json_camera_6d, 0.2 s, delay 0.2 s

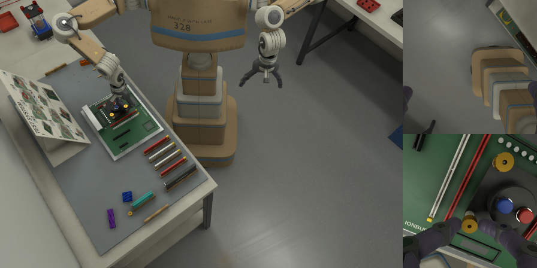R -355 -132 1549, 0 47 88, -88 -43 23, 17, tips 0 -17 145, 0 17 146. L 227 -189 1262, 1 47 88, -100 -4 3, 126, tips 0 75 146, 0 -74 147. Base. Camera 1388, 0 -47 -88
{"right": {"position": [-0.355, -0.132, 1.549], "rotation": [-0.483, 0.776, -0.407, -0.876, -0.425, 0.228], "gripper": 0.017, "thumb": [0.000, -0.017, 0.145], "index": [0.000, 0.017, 0.146]}, "left": {"position": [0.227, -0.189, 1.262], "rotation": [-0.048, 0.884, -0.465, -0.999, -0.040, 0.027], "gripper": 0.126, "thumb": [0.000, 0.075, 0.146], "index": [0.000, -0.074, 0.147]}, "base": [0.000, 0.000, 0.000]}

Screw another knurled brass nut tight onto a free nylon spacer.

{"right": {"position": [-0.355, -0.132, 1.549], "rotation": [0.465, 0.782, -0.415, -0.886, 0.413, -0.213], "gripper": 0.013, "thumb": [0.000, -0.017, 0.146], "index": [0.000, 0.014, 0.147]}, "left": {"position": [0.227, -0.189, 1.262], "rotation": [-0.048, 0.884, -0.465, -0.999, -0.040, 0.027], "gripper": 0.126, "thumb": [0.000, 0.075, 0.146], "index": [0.000, -0.074, 0.147]}, "base": [0.000, 0.000, 0.000]}
